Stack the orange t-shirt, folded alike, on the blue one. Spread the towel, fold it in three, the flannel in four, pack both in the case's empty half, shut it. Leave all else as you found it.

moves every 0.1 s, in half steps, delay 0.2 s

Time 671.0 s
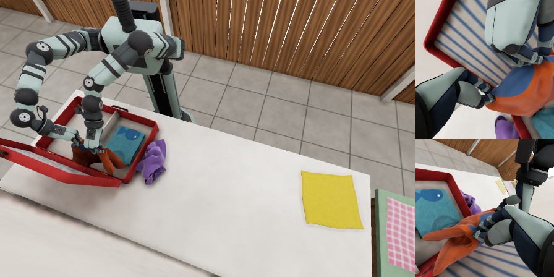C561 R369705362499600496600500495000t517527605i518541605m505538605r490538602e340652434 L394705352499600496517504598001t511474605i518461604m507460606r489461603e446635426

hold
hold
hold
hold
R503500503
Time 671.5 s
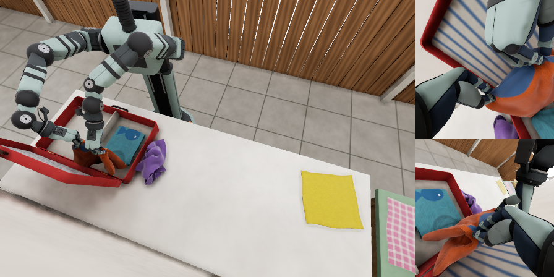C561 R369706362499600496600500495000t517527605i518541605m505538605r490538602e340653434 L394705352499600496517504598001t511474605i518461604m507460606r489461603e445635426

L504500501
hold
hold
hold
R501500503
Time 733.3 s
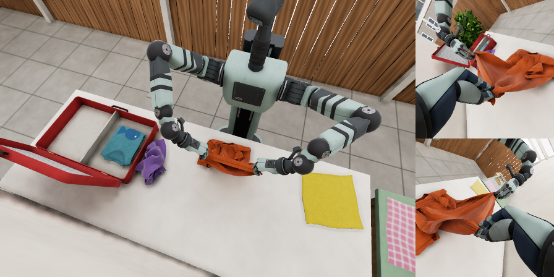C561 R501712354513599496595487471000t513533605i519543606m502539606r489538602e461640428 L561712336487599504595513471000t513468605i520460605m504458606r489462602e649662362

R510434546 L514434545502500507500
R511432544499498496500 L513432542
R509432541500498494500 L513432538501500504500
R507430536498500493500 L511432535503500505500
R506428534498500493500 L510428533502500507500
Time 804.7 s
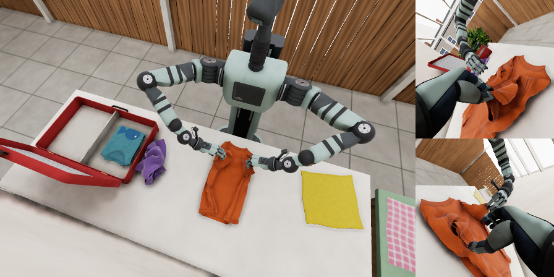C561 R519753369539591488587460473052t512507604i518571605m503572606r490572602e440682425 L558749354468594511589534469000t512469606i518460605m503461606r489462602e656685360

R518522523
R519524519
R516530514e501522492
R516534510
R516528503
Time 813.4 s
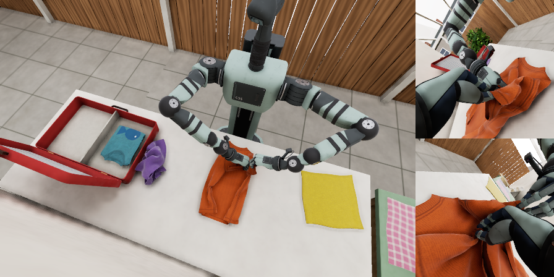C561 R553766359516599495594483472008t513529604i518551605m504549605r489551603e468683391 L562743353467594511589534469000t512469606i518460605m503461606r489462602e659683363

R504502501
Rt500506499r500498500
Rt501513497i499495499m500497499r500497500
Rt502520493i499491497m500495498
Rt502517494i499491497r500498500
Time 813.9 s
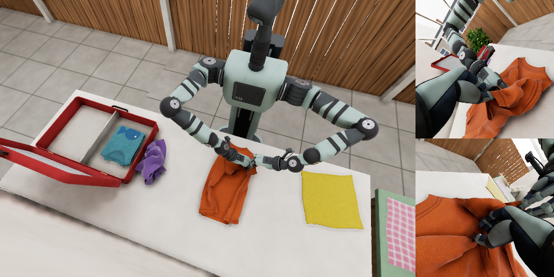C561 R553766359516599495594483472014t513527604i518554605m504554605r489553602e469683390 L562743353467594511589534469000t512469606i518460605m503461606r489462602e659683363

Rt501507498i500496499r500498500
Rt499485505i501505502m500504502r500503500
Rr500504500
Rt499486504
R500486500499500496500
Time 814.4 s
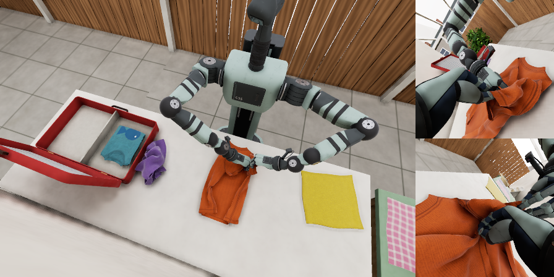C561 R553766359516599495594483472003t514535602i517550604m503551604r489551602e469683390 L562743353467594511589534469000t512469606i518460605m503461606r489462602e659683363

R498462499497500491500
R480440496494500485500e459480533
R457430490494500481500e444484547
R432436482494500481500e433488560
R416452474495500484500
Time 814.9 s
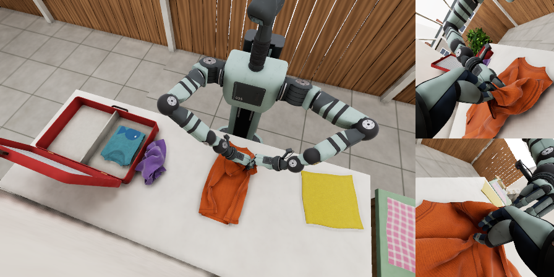C561 R551757358524597493593475472015t513525605i518553605m503554605r489554602e461680397 L562744353467594511589534469000t512469606i518460605m503461606r489462602e659683363

R410474468
R413490462
R417500457500500500500
R419502454
R418502449
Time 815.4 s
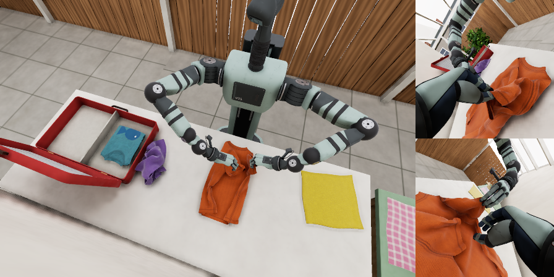C561 R530748350533594490590466473015t513525605i518553605m503554605r489554602e451679407 L562743353467594511589534469000t512469606i518460605m503461606r489462602e659683363

R415502444
R420502444
R427502446
R440502452
R453502463
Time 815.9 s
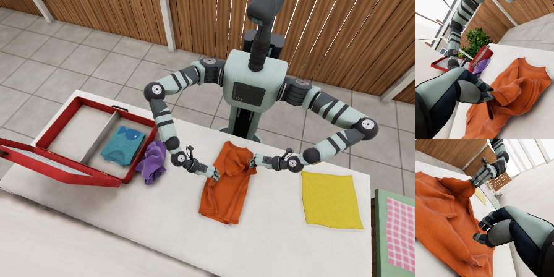C561 R509748336533594490590466473015t513525605i518553605m503554605r489554602e452681406 L562743353468594511589534469000t512469606i518460605m503461606r489462602e659683363

R472500476
hold
R498502499
hold
hold
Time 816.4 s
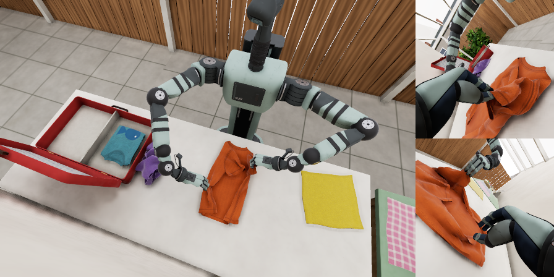C561 R500748329533594490590466473015t513525605i518553605m503554605r489554602e454683403 L562743353468594511589534469000t512469606i518460605m503461606r489462602e659683363

R501500503
hold
L495500503t501489497i500505498m501502499
L481496506499498497500t502483494i499508497m501504498
L465492509498496493500t502477491i498511495m501506497
L451490513497496491500
L447492514497496491500
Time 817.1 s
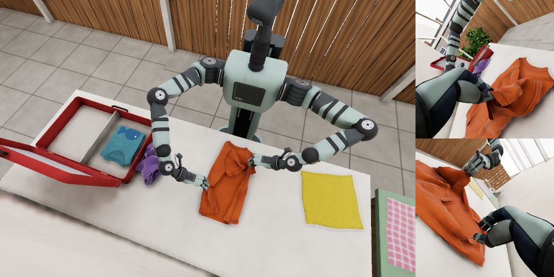C561 R501748329533594490590466473015t513525605i518553605m503554605r489554602e454683403 L558743354469595510590532470000t513468606i518461605m503461606r489462602e656682361

L445496513496496488500e446482465
L445502513496498486500
L447514512494500485500
L450526511494500485500
L451534509495500484500
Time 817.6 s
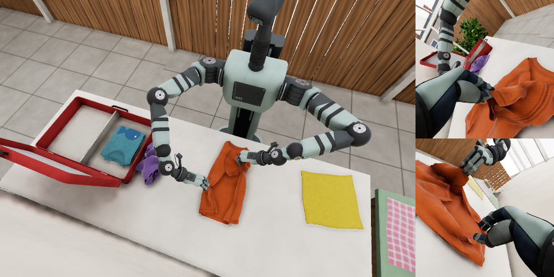C561 R500748329533594490590466473015t513525605i518553605m503554605r489554602e454683403 L544742356480598506594521471000t513466605i521462604m503461606r489462602e641677352

L451540509494500481500
L455542508493500483500
L460544507493498483500
L463546509495498484500
L468546508495500484500
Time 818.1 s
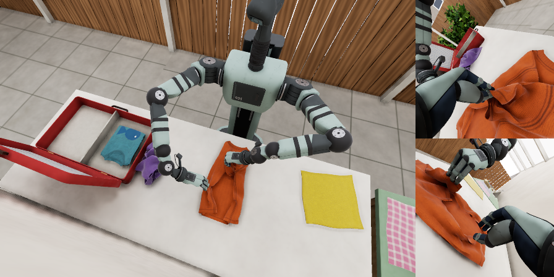C561 R500748329533594490590466473015t513525605i518553605m503554605r489554602e454683403 L533752358496600501596504471000t513466605i521462604m503461606r489462602e620675346

L475546506494500485500
L482542504496500488500
L491534503497500491500
L497522503498500493500e479512499
hold
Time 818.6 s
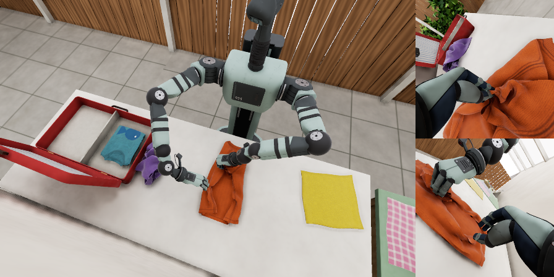C561 R500748329533594490590466473015t513525605i518553605m503554605r489554602e454683403 L527763359509600498595491471000t513466605i521462604m503461606r489462602e605677344

hold
L500500500
hold
L499502502t502482492i496508496m501505497r500499500
L499502504t501491496i497501499m501498499r499493501
L496500505t500505499i497490501m500488500r499485502
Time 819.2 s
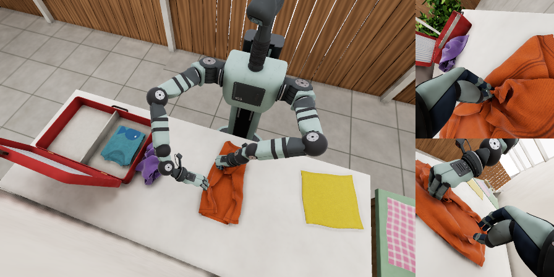C561 R500748329533594490590466473015t513525605i518553605m503554605r489554602e454683403 L527764359510599497595490471000t513466605i521462604m503461606r489462602e603678344

L494500504t500511500i496487501m500489499r500485500
L492500504t500514500i498483500m501485499r501490499
L494502504i498488500m501491500r501494499
L496502505t500504500i500494500m501495501
L496502505i500499500
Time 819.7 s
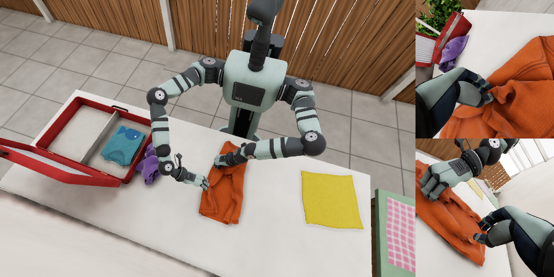C561 R500748329533594490590466473015t513525605i518553605m503554605r489554602e454683403 L525764360510599497595490471016t512475604i518447605m503447604r489447602e602678345

hold
Li500501500
hold
hold
hold
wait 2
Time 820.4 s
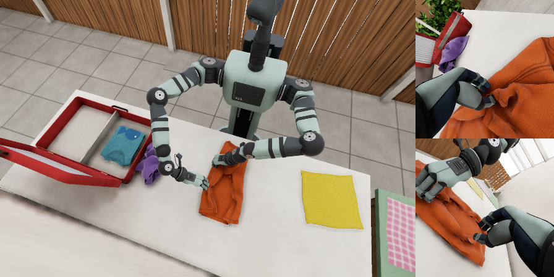C561 R500748329533594490590466473015t513525605i518553605m503554605r489554602e454683403 L524764360510599497595490471021t513477604i517444605m504444606r490444602e601678345

hold
L494490506502500507500
L486478510504500514500
L494452506506500521500
L511430493507500523500
L529432476507500523500
L542454462504500518500
L555468443505500516500e587508510
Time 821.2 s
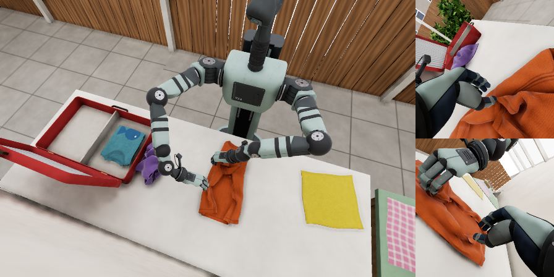C561 R500748329533594490590466473015t513525605i518553605m503554605r489554602e454683403 L523753360495600502596505471021t513477604i517444605m504444606r490444602e613676345

L562476430504500514500e584514513
L566484423504500512500
L564492422504500512500
L559498425503500511500
L553500425503500509500
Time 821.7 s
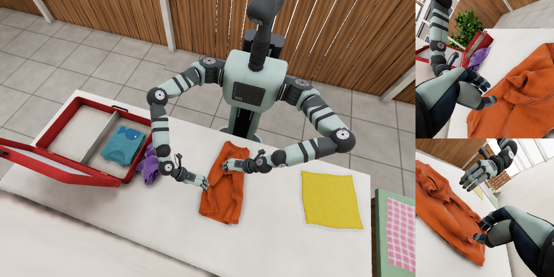C561 R500748329533594490590466473015t513525605i518553605m503554605r489554602e454683403 L538746344482598506594519472021t513477604i517444605m504444606r490444602e633678348

L548504427504500508500
L546504427501500509500
L541506429502500507500
L536506436503500505500
L525506449501500504500
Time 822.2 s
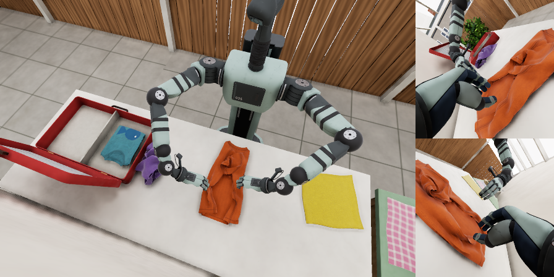C561 R500748329533594490590466473015t513525605i518553605m503554605r489554602e454683403 L550746324473596508592528472021t513477604i517444605m504444606r490444602e638681349

L518506464
L511502480
hold
hold
hold
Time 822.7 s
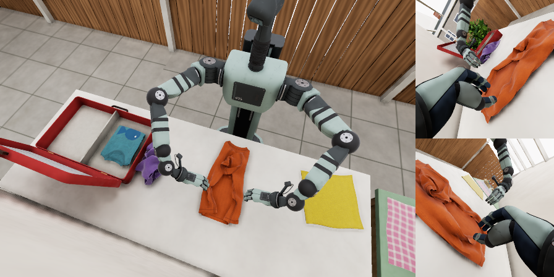C561 R500748329533594490590466473015t513525605i518553605m503554605r489554602e454683403 L556747313471595509591531472021t513477604i517444605m504444606r490444602e636682349

hold
hold
L499502504
L497500503
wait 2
L501502503
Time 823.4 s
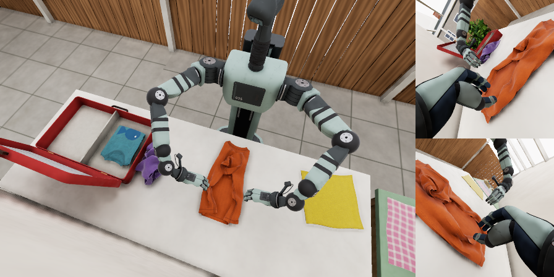C561 R500748329533594490590466473015t513525605i518553605m503554605r489554602e454683403 L555747314471595509591531472021t513477604i517444605m504444606r490444602e636682348

R502502501t500499500i500502500m500501500r500501500 L497504501t500502500i500498500m500498500r500497500
R515506494501496509500t500495500i500505500m500505500r500505500 L480510502498500493500t500504500i500496500m500496500r500496500
R532512487504490518500t500494500i500506500m500506500r500506500 L459518503495500484500
R544522481508486528500 L442528504493500477500t500502500
R547534480508484532500 L437540504492500474500
R542542482505486529500 L444548502491500476500
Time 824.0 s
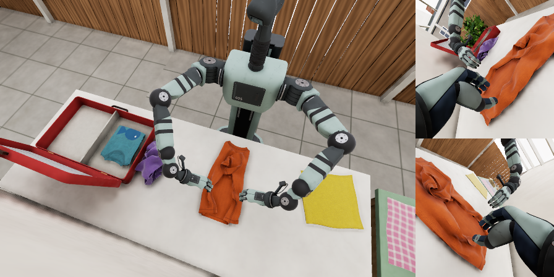C561 R505750326522597495595477477026t513520605i518559605m503559605r489560602e461680397 L548750314480598506594521472028t512481604i518441605m504440606r490440602e627681346

R532548487502488524500 L457552502492500478500e434512488
R522554492502490518500 L472554503495500484500
R517554493502494513500 L480554504496500488500
R509550497501496509500 L489546503496500492500
R506538500500498506500 L495534503497500495500
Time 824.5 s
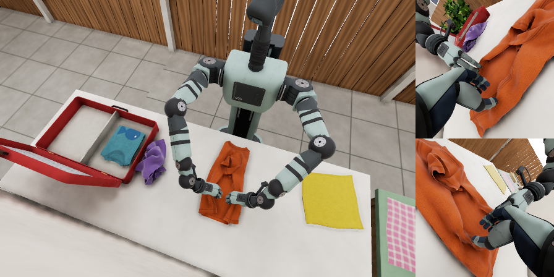C561 R512763322503600500599497487027t513519605i518559605m503560605r489560602e476683386 L538763314497600501596503471028t512481604i518440605m504440606r490440602e611684343

R501522503 L499520502
R501508503 L499506502
hold
hold
hold
Rt500502500i500499500m500499500r500499500 Lt500499500m500502500r500502500
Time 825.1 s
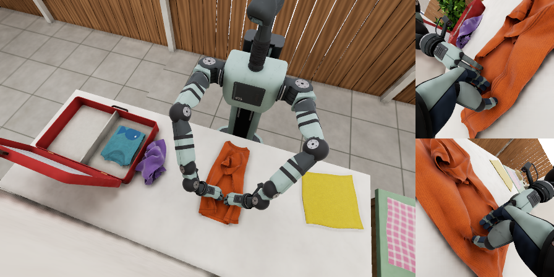C561 R513768322500600500599500488028t513519605i518559605m503560605r489560602e479686385 L538768314500600500596500471028t512481604i518440605m504440606r490440602e608686343

Rt500506500i500496500m500496500r500495500 Lt500495500i500504500m500505500r500505500
Ri500495500m500495500 Lm500506500r500506500
Rt500506500i500495500m500495500r500495500 Lt500495500i500504500m500506500r500506500
Rt500505500i500495500m500495500r500495500 Lt500496500i500504500m500506500r500506500
Rt500505500i500495500m500495500r500495500 Lt500496500i500504500m500506500r500506500
Rt500505500i500495500m500495500r500495500 Lt500496500i500504500m500506499r500506500
Rt500505500i500495500m500495500r500494500 Lt500496500i500505500m500506499r500506500
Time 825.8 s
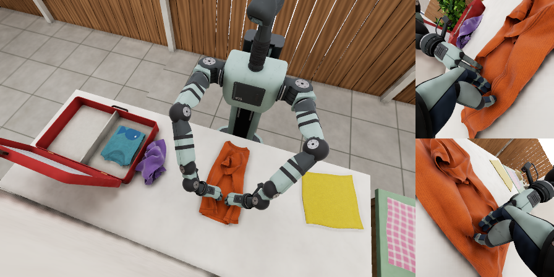C561 R513768322500600500599500488014t513526605i518553605m503553605r489553602e479686385 L538768314500600500596500471015t513475604i517446605m504448606r490449603e608686343

Rt500506500i500495500m500495500r500495500 Lt500496500i500505500m500506500r500506500
Rt500506500i500495500m500495500r500494500 Lt500496500i500505500r500506500
Rt500506500i500494500m500495500r500494500 Lt500495500i500505500m500505500r500506499
Rt500506500i500494500m500495500r500494500 Lt500495500i500505500m500506499r500505499
Rt500507499i500494498m500495499r500494500 Lt500495500i500505500m500506499
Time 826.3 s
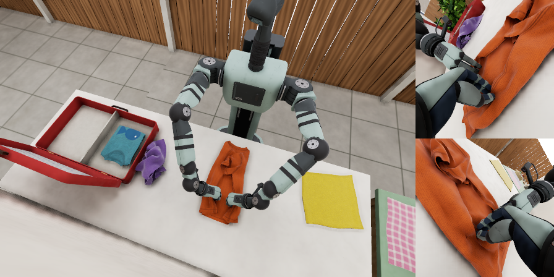C561 R513768322500600500599500488000t513533605i518546606m503546605r489545603e479686385 L538768314500600500596500471003t513470605i518452605m504456606r489457603e608686343

Ri500494498m500494500 Lt500494499i500505499r500502500
Rt501507498i499496499m500498499 Lt500493499i500506498
Rt501512496i498493498m500497499 Li500503499m500502499
Rt502518494i498490496m500496497 Lt500490497i499505498m500504498
Rt502518493i498488495m501495497 Lt501484494i499509497m500506497
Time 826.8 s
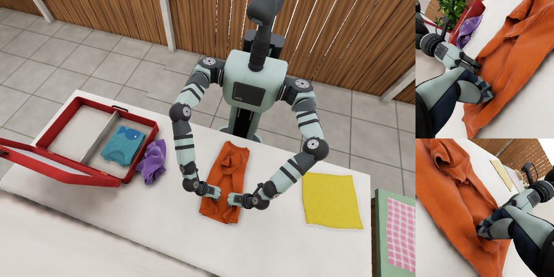C561 R513768322500600500599500488000t512536605i519543606m503541606r489539603e479686385 L538768314500600500596500471000t513468606i518457606m503459606r489462602e608686343

Lt501482493i499511496m501507497
Rm501495498
hold
Lt501482493m501507496
Li498510496
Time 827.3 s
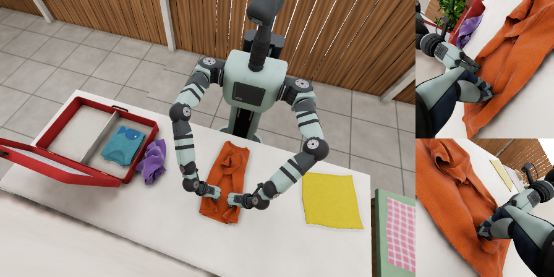C561 R513768322500600500599500488000t511538605i515543606m504541606r489539603e479686385 L538768314500600500596500471000t513466605i519457606m504460607r489462602e608686343

hold
hold
hold
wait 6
R502496501499500496500 L497498503501500504500
R506492500499502489500 L494494504503500509500
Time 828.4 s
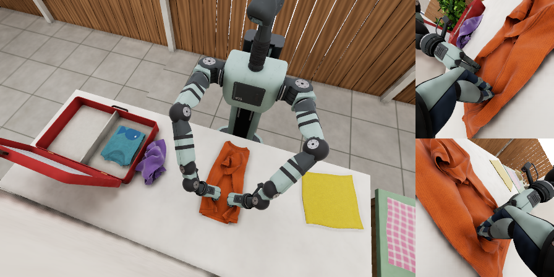C561 R513768322500600500599500488000t511538605i515543606m504541606r489539603e479686385 L538768314500600500596500471000t513466605i519458606m504459607r489462602e608686343

R506490500498504487500 L492490504504500512500
R508492501498504487500 L492490504504500512500
R508490501497502489500 L492490504504500512500
R508492501497502489500 L492492504503500511500
R506494502499502491500t502501500i502498500m500501500r500503500
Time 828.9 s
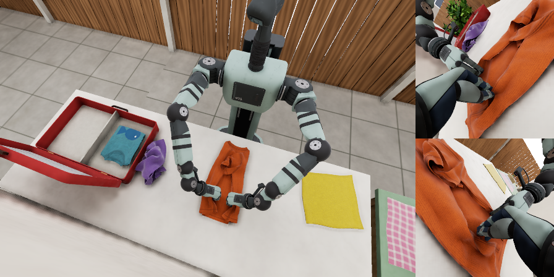C561 R515765322510599499598490486000t511538605i515543606m504541606r489539603e475687386 L535765314490599504595510471000t513466605i519458606m504460607r489462602e611688343

Rt502499500 L499498504501500504500
R499500502r500503500
Rm500500499
hold
Rt501502499
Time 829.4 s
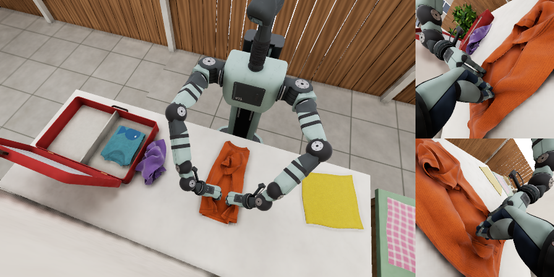C561 R516765321514599498598486485000t512535605i517542606m504541605r489542602e474688387 L535764315486599504595514471000t513466605i519458606m504460607r489462602e612688343

Rt501503499
hold
Rt501503499
hold
hold
Ri501499500
hold
hold
hold
Rm500499500
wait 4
L499502502
R497494503t500500499i500501500m500502500r500503500 L497502503499500497500
R494486504t500492500i500510501m500510500r500510500 L492502504
R490478505t500484500i501516501m500517501r500515501 L490500505499500496500
R485476508t501483500i500518501m500518500r500516500 L488502504497500495500
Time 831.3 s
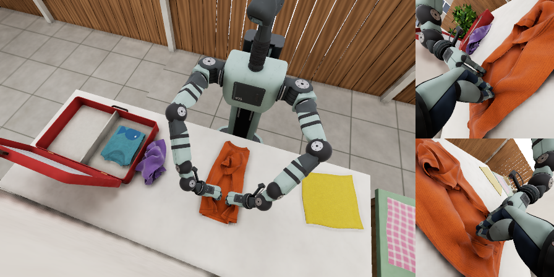C561 R515764321514599498598486485000t512535605i519543606m503542605r489543602e474687387 L534765315487599504595513471000t513466605i519458606m504460607r489462602e611688343

R481476506i499511498 L486500504496500492500
R480480508i499507498r500507499 L486502504498500493500
R478482508 L487502506498500493500
R478484508 L489506507498500493500
R477488507 L487508506497500491500
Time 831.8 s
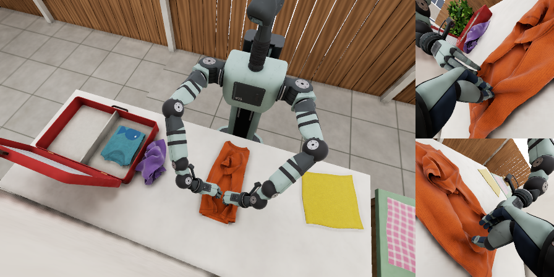C561 R511758323514599498598486485030t513518605i518560605m503561605r489561602e470683390 L531765315492600503595508471000t513466605i519458605m504460607r489462602e606687343

R479490506 L488510504497500491500
R482494504 L491510503
R486496504 L494508504497498495500
hold
hold
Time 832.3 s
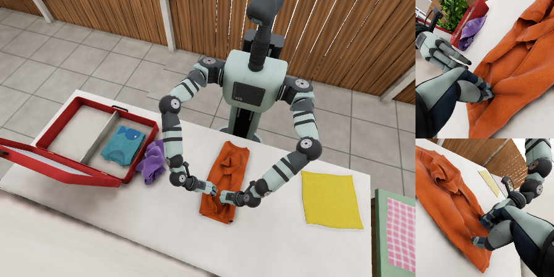C561 R506755324514599498598486485032t513517604i518561605m503562605r489562602e468681391 L528767316499600500596501471000t513466605i519458605m504459607r489462602e601686343

hold
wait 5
L499502502t501485494i498508497m499505497r500498500
L497502503t500495497i499499499m499497498r499492501
L494500504t500507499i499488501m499489499r500486501
L494500504t500511499i500486500m500485500r499485500
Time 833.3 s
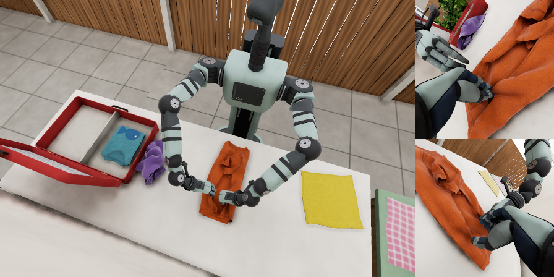C561 R505755324514599498598486485032t513517604i518561605m503562605r489562602e468681391 L528767316500600500596500471000t513466605i518458606m503459606r489461602e601686343

L495500503t501512500i500485500m500486500r501489500
L495500503t500508500i500493499m500493500r501494499
L495500503t500503500
L497500503
Li500501500
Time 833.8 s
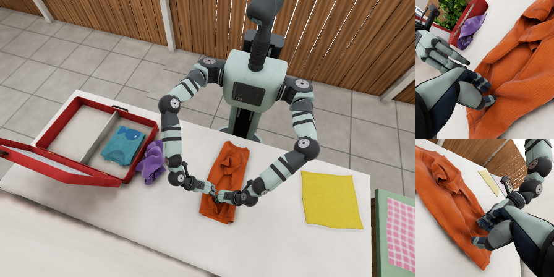C561 R505755324514599498598486485032t513517604i518561605m503562605r489562602e468681391 L526767317500600500596500471021t513478604i518443606m503444605r490445602e600686344

hold
hold
R496494507499508502500t500501500i500499500m500499500r500499500e486494510 L503480503500498500500t500504500i500496500m500496500r500496500
R492488512501518504500 L506458502500494500500i500495500r500495500
R490484518500526506500 L508444503500490500500m500496500e527470501
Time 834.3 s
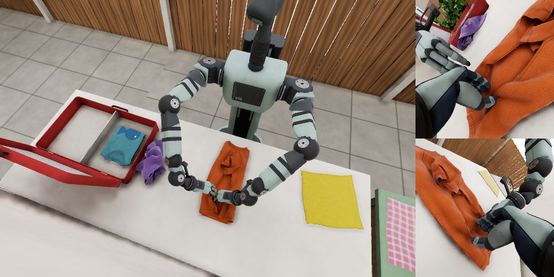C561 R505755324514599498598486483031t513517604i518561605m503562605r489562602e467681392 L526766317500600500596500472022t513478604i518444606m503443605r490444602e600685344

R493484521502532507500 L513446506500486500500
R500486519503536505500 L519456506500480500500
R506488519503536505500 L525468506500474500500
R510490520501536503500 L534476511500470500500
R511490523501534503500 L540480513500468500500
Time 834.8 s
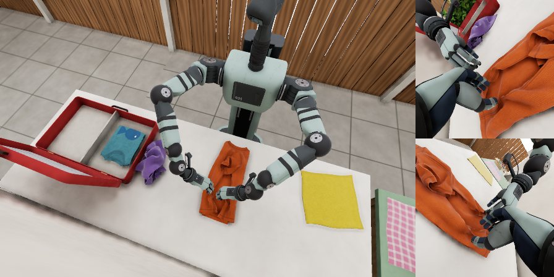C561 R503751329508600496589492456030t513518604i518560605m503561605r489561602e459673400 L530753318500600500599500487029t512481604i518439606m503439605r490439602e610678344

R513492525503534503500 L541482516499466502500
R514492526503536503500 L542486518500462500500
R517494525503536503500 L539490522500462500500
R516496527501536503500 L535492522502462501500
R516498527501536503500e494492511 L528496524502464501500
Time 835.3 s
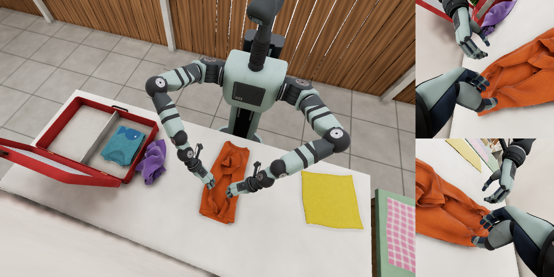C561 R507748334504600497571495430030t513518604i518560605m503561605r489561602e455668406 L540749322500600500598500519029t512481604i518439606m503439605r490439602e625674347

R516500527504536501500 L521498524500466500500
R516502527504534501500 L517502525500466500500e515500505
R519504525502534501500 L514502526500466500500e509500503
R521506526504536501500 L514504528500466500500
R522506529504536501500 L512502527500466500500
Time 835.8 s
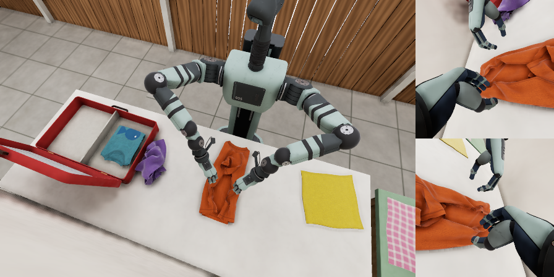C561 R511748341501600498545497411030t513518604i518560605m503561605r489561602e456666407 L546748328499600500587500549029t512481604i518439606m503439605r490439602e631673349

R524506529502536501500 L511506529501466498500
R524508529502536501500 L511508529501468498500
R521508526502532501500 L510508527500470500500
R520508523502528501500 L509508524500472500500
R519508519502524501500 L506510521500478500500
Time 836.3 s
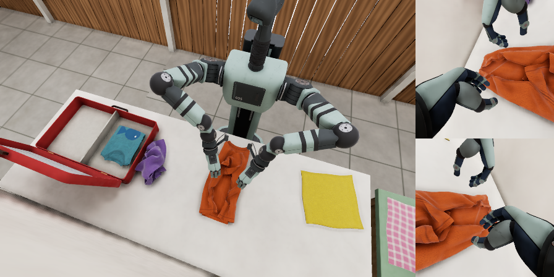C561 R516750348500600499515499401030t513518604i518560605m503561605r489561602e464661402 L549749334500600500569500572029t512481604i518439606m503439605r490439602e627670348

R512506515502518501500 L503508516500484500500
R506504508 L503506509
hold
hold
hold
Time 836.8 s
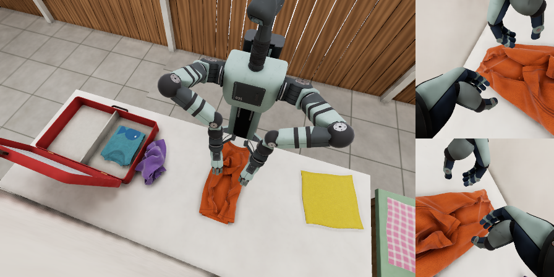C561 R519750350500600500502500400030t513518604i518560605m503561605r489561602e471659398 L550750337500600500560500580029t512481604i518439606m503439605r490439602e622668348

B496500500
B485499500
B470499500
L501496509498500499500 B456498500
B445498500
B441497500
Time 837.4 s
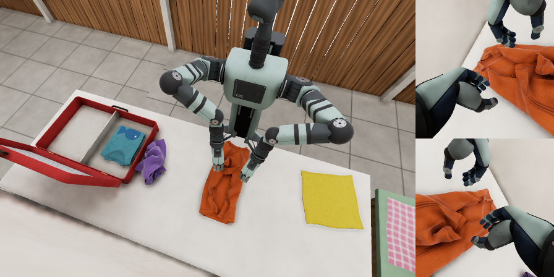C561 R522751360500600501502500400030t513518604i518560605m503561605r489561602e474659408 L553751347500600501560500580029t512481604i518439606m503439605r490439602e625668358

B441497500
B448497500
R499504497 B459498500
L501504498 B473499500
hold
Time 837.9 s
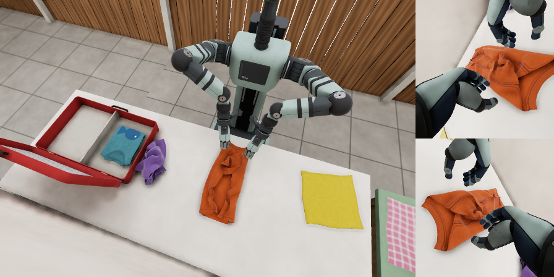C561 R530750388500600500502500400030t513518604i518560605m503561605r489561602e482659435 L561750375500600500560500580029t512481604i518439606m503439605r490439602e633668385

hold
hold
hold
hold
hold
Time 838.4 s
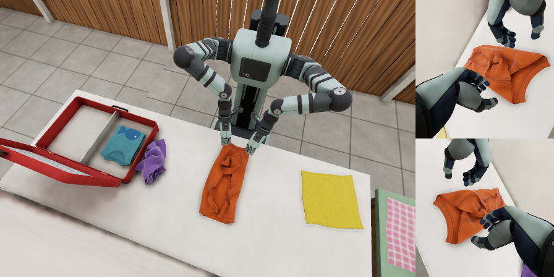C561 R531751389500600500502500400030t513518604i518560605m503561605r489561602e483659437 L562751376500600500560500580029t512481604i518439606m503439605r490439602e634668387

hold
hold
R502512507500498500500 L500512506500502500500
R504524514500494500500 L499524515500506500500
R505536516500492500500 L500538519500508500500
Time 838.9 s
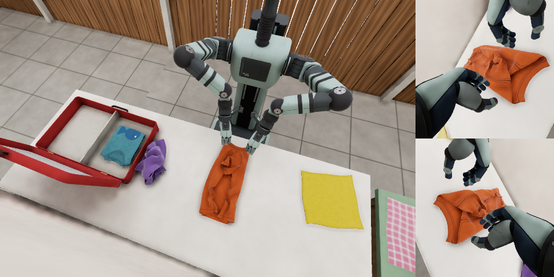C561 R531751390500600500503500400030t513518604i518560605m503561605r489561602e483659437 L562751377500600500561500580029t512481604i518439606m503439605r490439602e634669387

R505544516500492500500 L501546517500508500500
R504548514500494500500 L500548513500506500500
R503550509500496500500 L501548509500504500500
R503546505 L500546506
R501542504 L501542504
